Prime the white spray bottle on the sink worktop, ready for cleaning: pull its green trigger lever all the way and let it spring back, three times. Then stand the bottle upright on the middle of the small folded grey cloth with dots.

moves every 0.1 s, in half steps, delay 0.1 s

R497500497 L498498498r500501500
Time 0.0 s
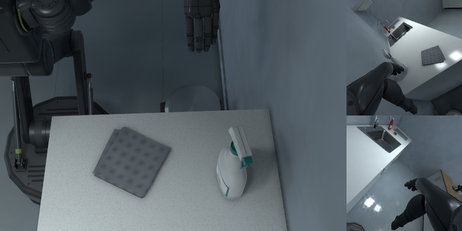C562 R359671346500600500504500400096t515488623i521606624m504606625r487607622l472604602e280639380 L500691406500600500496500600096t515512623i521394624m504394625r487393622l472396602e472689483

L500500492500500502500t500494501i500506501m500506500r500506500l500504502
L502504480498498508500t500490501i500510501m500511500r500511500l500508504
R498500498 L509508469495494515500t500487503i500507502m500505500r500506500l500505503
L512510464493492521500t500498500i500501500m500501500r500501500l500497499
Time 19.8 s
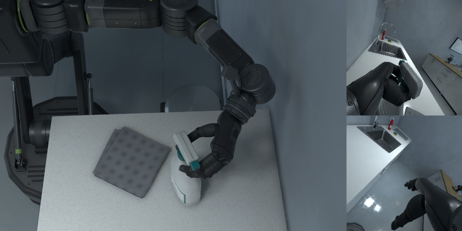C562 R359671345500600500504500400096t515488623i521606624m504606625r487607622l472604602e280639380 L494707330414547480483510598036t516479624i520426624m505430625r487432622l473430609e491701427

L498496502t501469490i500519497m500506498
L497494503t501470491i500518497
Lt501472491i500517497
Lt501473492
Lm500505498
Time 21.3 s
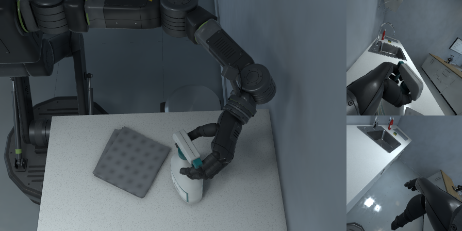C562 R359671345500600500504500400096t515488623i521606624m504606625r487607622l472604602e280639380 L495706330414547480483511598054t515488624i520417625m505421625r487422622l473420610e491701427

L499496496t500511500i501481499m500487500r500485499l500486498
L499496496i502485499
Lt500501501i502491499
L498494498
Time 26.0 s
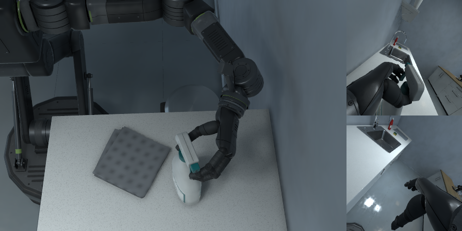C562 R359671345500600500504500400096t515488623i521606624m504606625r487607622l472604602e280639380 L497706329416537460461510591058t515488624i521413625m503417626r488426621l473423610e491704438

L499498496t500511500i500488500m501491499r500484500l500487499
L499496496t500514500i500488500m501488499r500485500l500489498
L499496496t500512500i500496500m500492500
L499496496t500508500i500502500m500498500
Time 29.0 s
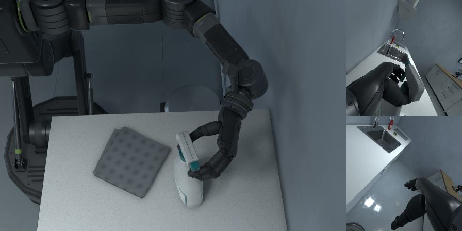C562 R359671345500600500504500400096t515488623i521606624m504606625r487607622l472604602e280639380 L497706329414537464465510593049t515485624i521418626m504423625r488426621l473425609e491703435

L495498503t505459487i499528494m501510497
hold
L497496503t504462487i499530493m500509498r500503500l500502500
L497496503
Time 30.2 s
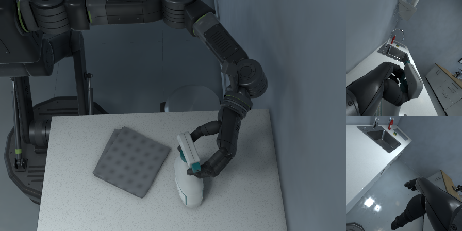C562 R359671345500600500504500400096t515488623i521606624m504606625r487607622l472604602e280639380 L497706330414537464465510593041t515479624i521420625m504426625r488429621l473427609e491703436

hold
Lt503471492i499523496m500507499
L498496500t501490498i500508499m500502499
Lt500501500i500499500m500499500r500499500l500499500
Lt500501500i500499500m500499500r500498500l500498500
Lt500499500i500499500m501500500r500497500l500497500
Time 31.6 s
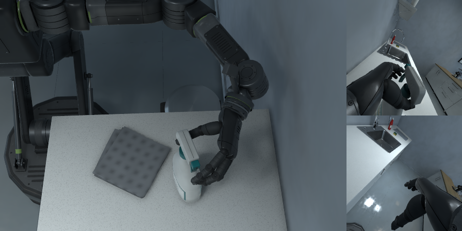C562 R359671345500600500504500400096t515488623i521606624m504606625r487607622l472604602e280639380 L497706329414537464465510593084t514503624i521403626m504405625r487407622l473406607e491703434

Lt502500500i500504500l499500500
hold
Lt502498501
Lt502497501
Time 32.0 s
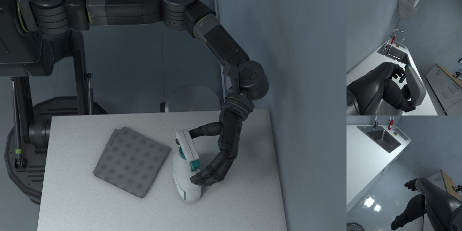C562 R359671345500600500504500400096t515488623i521606624m504606625r487607622l472604602e280639380 L498706329414537464465510593081t514504624i521407626m504407625r487407622l473409609e491703434

L497500503500492502500t502497501
L499504506500480508500t502496501
L500506510499470512500
Re504500499 L499508514499464514500t502497500e491520566
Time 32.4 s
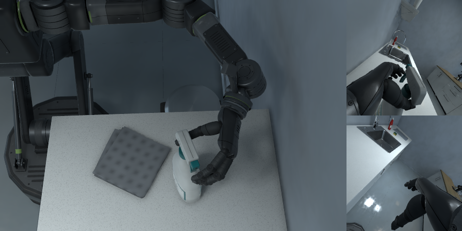C562 R359671345500600500504500400096t515488623i521606624m504606625r487607622l472604602e280639380 L498706329416534457457509590078t515500625i521407626m504407625r487407622l473409609e491704441

L497508514496462516500
L495506511496462516500t500500499
L493508511497462514500t499501500
L489508514497462514500t498501500
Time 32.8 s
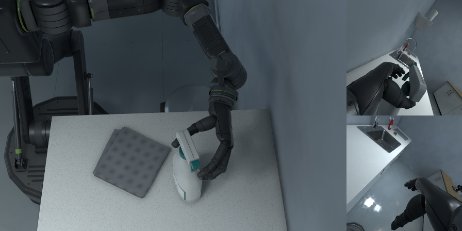C562 R359671345500600500504500400096t515488623i521606624m504606625r487607622l472604602e280639380 L498708331427525436435505576076t516498624i521407626m504407625r487407622l473409609e488707454

L486506515495464511500
L484506515495462511500
L485502511496464507500
L487500505497472503500
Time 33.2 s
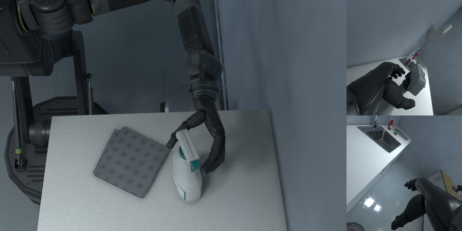C562 R359671345500600500504500400096t515488623i521606624m504606625r487607622l472604602e280639380 L497710333445517418417500556077t515499624i521407626m504407625r487407622l473409609e485697462

L491498502498476502500e490412490
L494500499500480500500e491426486
hold
hold
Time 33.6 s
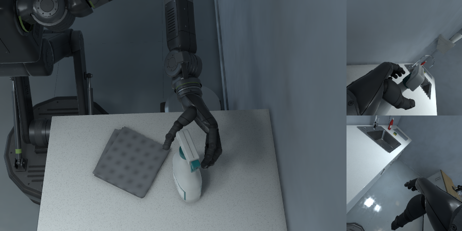C562 R359671345500600500504500400096t515488623i521606624m504606625r487607622l472604602e280639380 L496709334458516410409500542077t515499624i521407626m504407625r487407622l473409609e483683461

hold
hold
hold
hold
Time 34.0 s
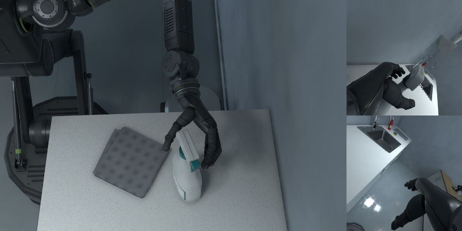C562 R359671345500600500504500400096t515488623i521606624m504606625r487607622l472604602e280639380 L496710334459516410409500542077t515499624i521407626m504407625r487407622l473409609e483684461

L497498497
L497500495
hold
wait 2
Lt500495500i500504500m500505500r500505500l500505501
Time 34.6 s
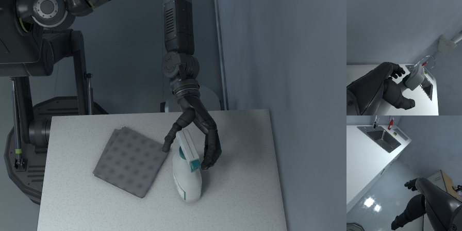C562 R359671345500600500504500400096t515488623i521606624m504606625r487607622l472604602e280639380 L496710333459516410409500542077t515499624i521407626m504407625r487407622l473409609e484684460

Lt500490500i500509500m500511500r500510500l500510501
Lt500489500i500510500m500512500r500512500l499510500
Lt500489500i500510500m500512500r500512500
Lt500490500i500511500m500512500r500512500l499507499
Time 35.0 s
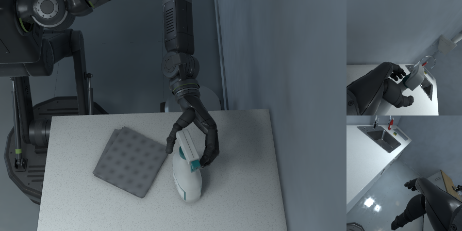C562 R359671345500600500504500400096t515488623i521606624m504606625r487607622l472604602e280639380 L496710333459516410409500542053t515488625i521418626m504421625r487420622l473421610e484684460

Lt500490500i500512500m500512500r500512500l500511500
Lt500490500i500513500m500512500r500512500l500512500
Lt500490500i500513500m500512500r500512500l500512500
Lt500489500i500512500m500506500r500499499l500506500
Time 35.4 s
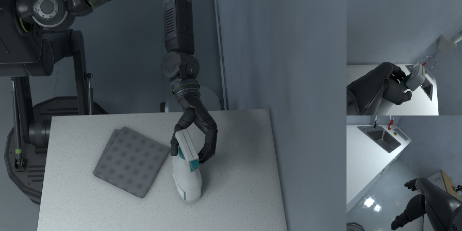C562 R359671345500600500504500400096t515488623i521606624m504606625r487607622l472604602e280639380 L496710333459516410409500542026t515476625i521434626m504436626r487433623l472435609e484684460

Lt500498500m500501500r500496499l500505500
Lt500493498i500503499m500502499r500503499l500504500
Lt501481494i500509496m500507497r500502500l500502499
Lt503471490i500513494m500509496r500503499l501503499
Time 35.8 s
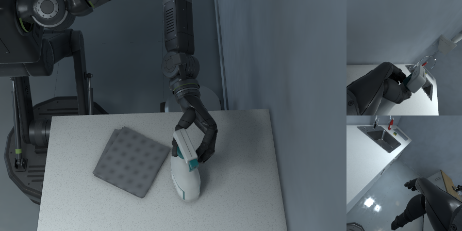C562 R359671345500600500504500400096t515488623i521606624m504606625r487607622l472604602e280639380 L496710333459516410409500542021t515475625i521439626m504437626r487433622l472438610e484684460

L496496499t503469488i500514494m500509496r501504499
Lt503467487i499515494m500510496
Lt503466486i499516494
Lr500504499
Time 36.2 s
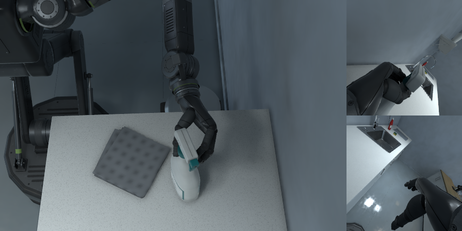C562 R359671345500600500504500400096t515488623i521606624m504606625r487607622l472604602e280639380 L496710333459517411409501542019t516472624i520439625m504438625r488434621l472437609e483683460

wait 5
L496494499t502468486m501511495r500505499
hold
hold
hold
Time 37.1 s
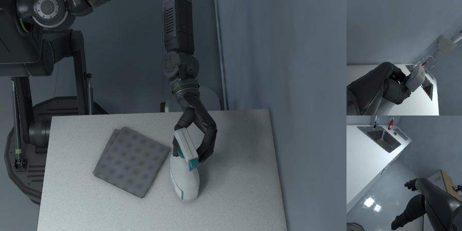C562 R359671345500600500504500400096t515488623i521606624m504606625r487607622l472604602e280639380 L496710333459517411409501542019t516473624i520440625m504438625r487434622l472438609e483683460

L496482499
L494468501e494478501
L487450503498502502500e488464506
L475440509500506500500e483462513
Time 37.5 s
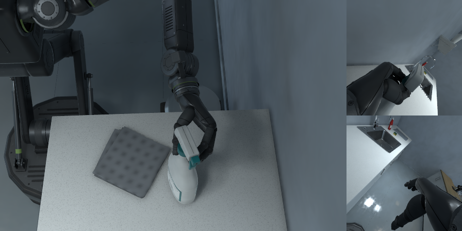C562 R359671345500600500504500400096t515488623i521606624m504606625r487607622l472604602e280639380 L495705333458516411409500542019t515472624i520440625m504438625r487434622l472439609e482679460

L455440518500516500500e483486529
L436450529500524500500
L423464534500532502500
L418478535500536500500
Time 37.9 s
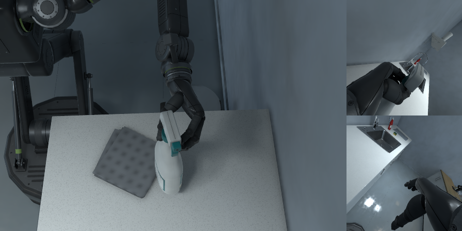C562 R359671345500600500504500400096t515488623i521606624m504606625r487607622l472604602e280639380 L483696339445516418417500555019t515472624i520440625m504438625r487434622l472439609e479680468

L414488534500538500500t502468488r500506498
L415494532500534500500
L422502527500526500500
L433508524498516500500
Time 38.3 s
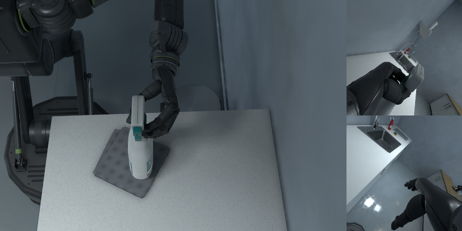C562 R359671345500600500504500400096t515488623i521606624m504606625r487607622l472604602e280639380 L467696346429516432431500572019t515473624i520440625m504438625r487434622l472440609e479695474

L451512516500508500500
L469512511
L485508505
hold
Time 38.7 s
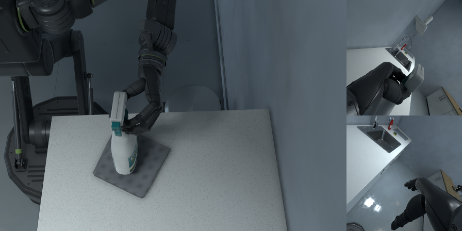C562 R359671345500600500504500400096t515488623i521606624m504606625r487607622l472604602e280639380 L460699349426516434433500575019t515473624i520440625m504438625r487434621l472440609e478697476

hold
hold
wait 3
L498498500
hold
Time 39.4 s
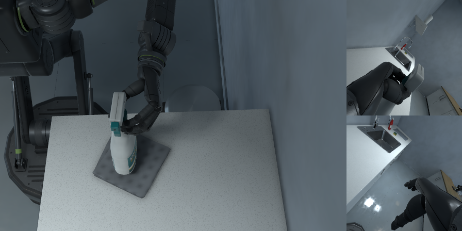C562 R359671345500600500504500400096t515488623i521606624m504606625r487607622l472604602e280639380 L460699349426516434433500575019t515473624i520440625m504438625r487434621l472440609e478697476

hold
hold
L498502500500500498500
L498508498501500496500t501468487i500515494m500510496r501506498l500502500
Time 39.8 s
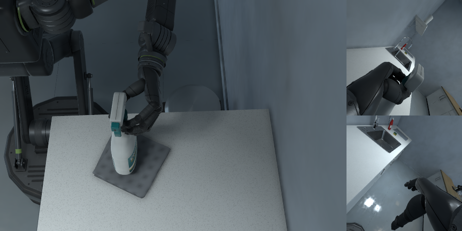C562 R359671345500600500504500400096t515488623i521606624m504606625r487607622l472604602e280639380 L460700349426516434433500575019t515473624i520440625m504438625r487434621l472440609e478697476

L498514498501500494500
L498514498501500494500
L496514499
L496510499501500496500l500503499
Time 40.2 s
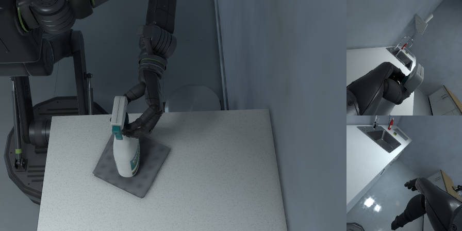C562 R359671345500600500504500400096t515488623i521606624m504606625r487607622l472604602e280639380 L460704348427519435434502575018t515473624i519440625m504438625r487435621l472440609e478698476

L496506499
L498504500
L498504500502500500500
hold
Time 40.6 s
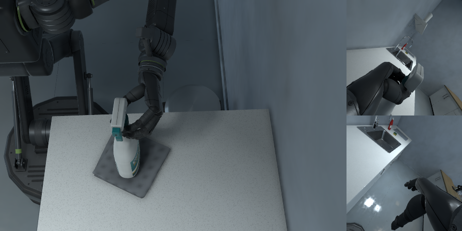C562 R358671345500600500504500400096t515488623i521606624m504606625r487607622l472604602e280639380 L460704348427520434433503575018t516473624i520440625m504438625r488435621l472440609e478698476

hold
L498496498500500500500
hold
hold
hold
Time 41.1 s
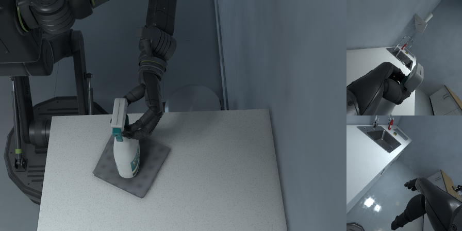C562 R359671345500600500504500400096t515488623i521606624m504606625r487607622l472604602e280639380 L460704348427520434433503575018t515473624i519440625m504438625r488435621l472441609e478698476

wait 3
Lt499468488i501514495
hold
Lt499475492i500511496m501508497r500504499
Lt499491498i500504499m500503499r500501500l500501500
Lt500501500i499500500m500499500r500499500l500499500
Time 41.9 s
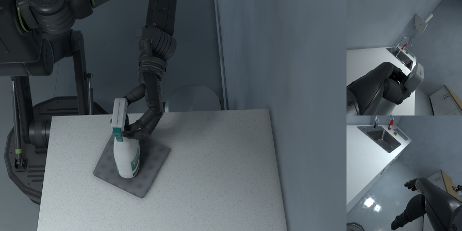C562 R359671345500600500504500400096t515488623i521606624m504606625r487607622l472604602e280639380 L460704348427520434433503575019t515473624i520440625m504438625r487435621l472441609e478698476

Li500499500r500499500l500498500
Lt500501500i500498500m500498500r500498500l500497500
Lt500501500i500498500m500498500r500497500l500497500
Lt500504500i500493500m500494500r500494500l500493500
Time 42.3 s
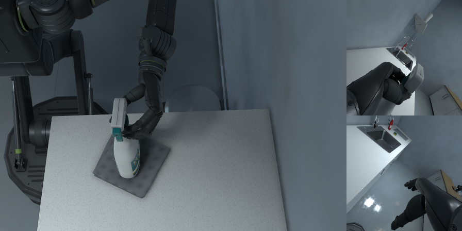C562 R359671345500600500504500400096t515488623i521606624m504606625r487607622l472604602e280639380 L460704348427520434433503575024t515476624i519437625m504436626r487433621l472438609e478698476

Lt500509500i501486500m500489500r500489500l500488501
Lt500509500i501484499m500489500l500487501
L497500497i501491500r500495500l500488500
L497500497t500501500i501498500
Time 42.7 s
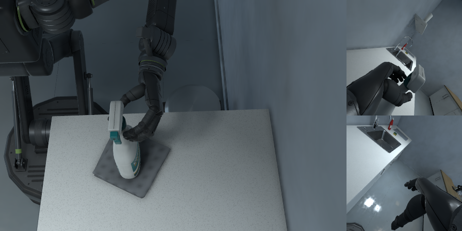C562 R359671345500600500504500400096t515488623i521606624m504606625r487607622l472604602e280639380 L460704348427520434433503575046t515484624i520422625m504424626r487422622l472425610e478698476

Li501502500l500497499
L500500500
L506502508502500500500i500501500
L516504518
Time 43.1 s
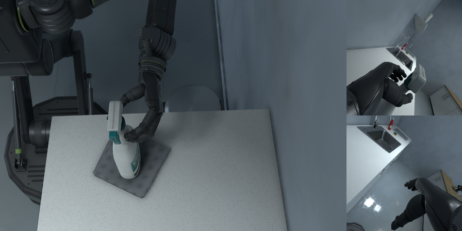C562 R359671345500600500504500400096t515488623i521606624m504606625r487607622l472604602e280639380 L461705349427520435433502575046t515484624i521423625m504423626r487422621l472420609e478699476

L530502529
L542498540
L552490549
L559484555
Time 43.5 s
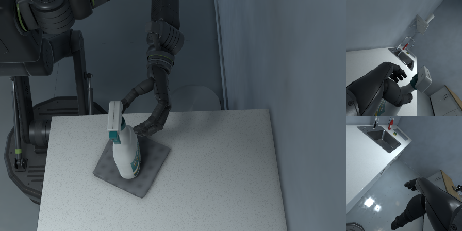C562 R359671345500600500504500400096t515488623i521606624m504606625r487607622l472604602e280639380 L467705355427520434433502574046t515484624i521423625m504423626r487422621l472420609e474708482

L556474550
L548466542
L533464528
L521468517
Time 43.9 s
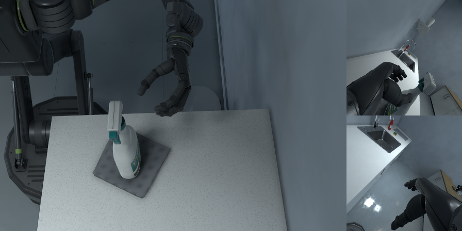C562 R359671346500600500504500400096t515488623i521606624m504606625r487607622l472604602e280639380 L479699366427520434433502575046t515484624i521423625m504423626r487422621l472420609e471712485

L508480508
hold
hold
hold
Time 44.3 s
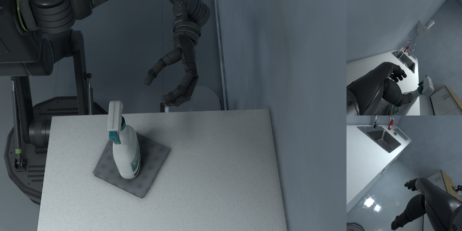C562 R359671345500600500504500400096t515488623i521606624m504606625r487607622l472604602e280639380 L481697367427520434433502575046t515484624i521423625m504423626r487422621l472420609e470712486

hold
L497498495
hold
hold
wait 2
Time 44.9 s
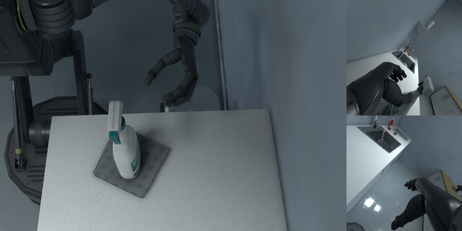C562 R359671345500600500504500400096t515488623i521606624m504606625r487607622l472604602e280639380 L480697367427520435433502575046t515484624i521423625m504423626r487422621l472420609e471712485

hold
hold
hold
hold
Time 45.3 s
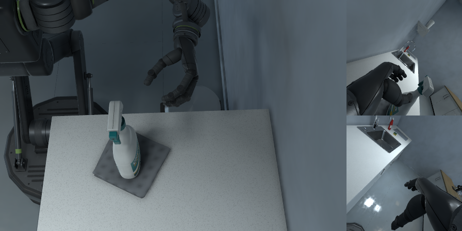C562 R359671346500600500504500400096t515488623i521606624m504606625r487607622l472604602e280639380 L480697367427520435433502575046t515484624i521423625m504423626r487422621l472420609e471711485

hold
hold
hold
hold
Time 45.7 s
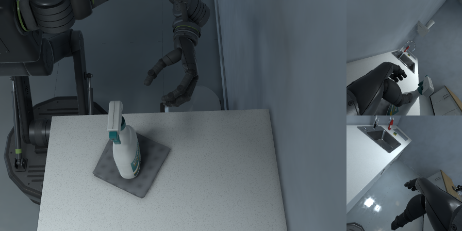C562 R359671346500600500504500400096t515488623i521606624m504606625r487607622l472604602e280639380 L480697367427520435433502575046t515484624i521423625m504423626r487422621l472420609e471711485

done
